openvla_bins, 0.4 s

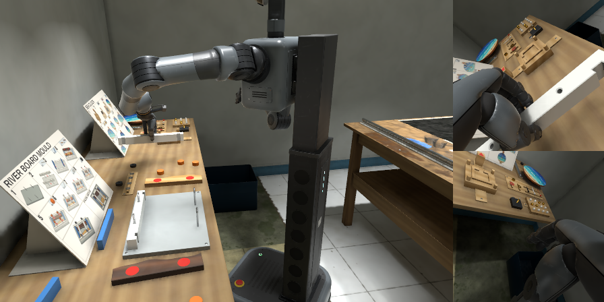R 113 -271 1790, 2 93 36, -86 -16 48, 96, tips 17 -13 122, 29 106 123, 6 107 125, -18 107 121. L -339 -68 1477, 1 93 37, 12 36 -92, 20, tips 17 -28 123, 25 -64 124, 6 -63 125, -14 -62 121. Base. Camera 590, -2 -93 -36

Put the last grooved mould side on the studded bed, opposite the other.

128 128 128 128 128 128 255 128 128 128 128 128 128 128 128 128 128 128 128 165 145 52 128 182 149 12 128 128 128 128 128 128 128 128 128 128 128 128 128 128 128
